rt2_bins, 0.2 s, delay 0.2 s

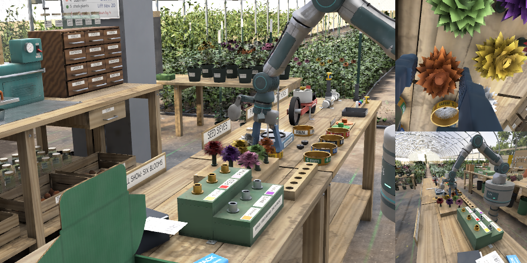R 546 -323 100, 13 -6 -99, 92 -37 14, 76. Base. Camera 642 1566 613, 6 -97 -23, -100 -6 -3

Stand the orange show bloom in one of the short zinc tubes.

0 128 128 146 128 128 128 44 128 128 128
